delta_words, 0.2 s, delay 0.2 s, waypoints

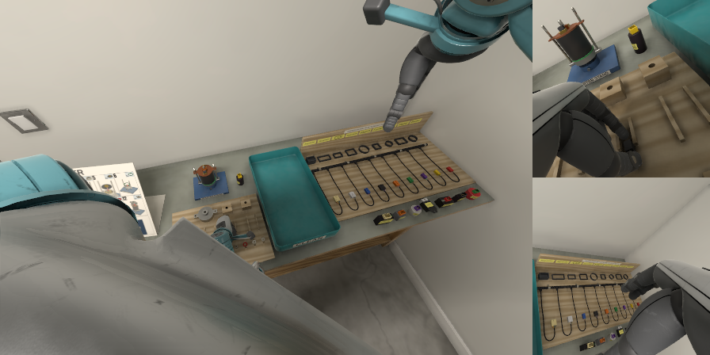R 225 205 310, 0 100 0, 55 0 84, 96, tips 15 -12 123, 21 106 124, 4 106 125. L -124 756 315, 21 97 11, 48 0 -88, 10, tips 15 -29 124, 15 -65 125, 6 -43 74. Base. Camera 781, 0 79 61, 100 0 0

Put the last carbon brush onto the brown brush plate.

R right 0 L right 0 close 7t500495500i501505500m500500499 B500500500
